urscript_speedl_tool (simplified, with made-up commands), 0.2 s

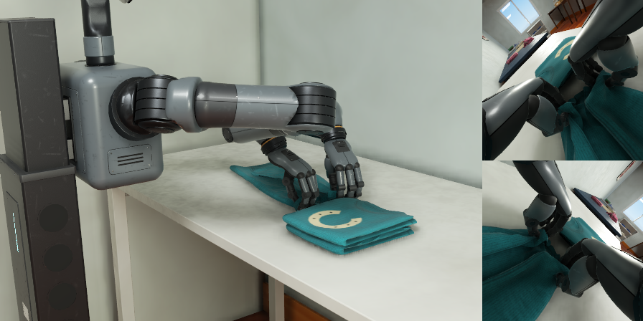R 127 489 1479, 0 100 0, 76 -1 -65, 12, tips 18 40 119, 25 64 122, 6 72 123, -15 72 121. L 227 486 1517, 0 100 -1, -31 1 95, 11, tips 18 -41 118, 25 -65 122, 6 -70 123, -15 -73 121. Base. Camera 507, -1 25 97, 100 3 0

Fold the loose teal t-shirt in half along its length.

right: speedl(in_tool([0.002, -0.012, 0.005, 0.00, 0.00, 0.00]), a=5)
right: rq_move(255)
right: set_thumb([-0.002, 0.007, 0.004])
right: set_index([-0.001, -0.016, -0.007])
right: set_middle([0.000, -0.023, -0.002])
right: set_ring([0.006, -0.025, 0.000])
left: speedl(in_tool([0.001, 0.014, 0.000, 0.00, 0.00, 0.00]), a=5)
left: rq_move(255)
left: set_thumb([-0.003, 0.005, 0.011])
left: set_index([0.001, 0.012, 0.001])
left: set_middle([0.000, 0.014, -0.002])
left: set_ring([0.006, 0.027, 0.000])
set_base([0.000, 0.000, 0.00])
